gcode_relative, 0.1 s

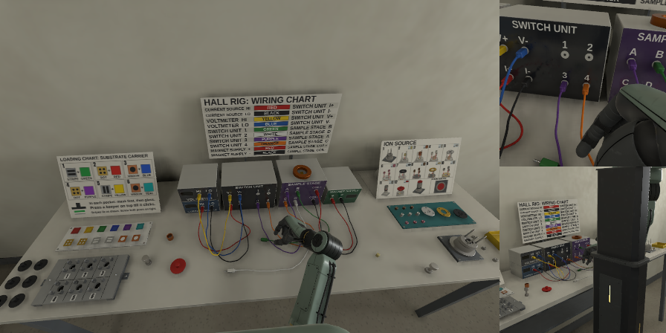R 179 505 64, -50 8 -86, 18 98 -1, 10, tips 19 35 148, 21 77 150, 8 52 89, -13 48 80. Base. Head 86 42. Camera 36 83 840, 5 74 -67, 100 -7 0

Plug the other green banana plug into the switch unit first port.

G91 G1 X-3.8 Y2.3 Z-2.1 A0.0 B0.0 C0.0 S10.4
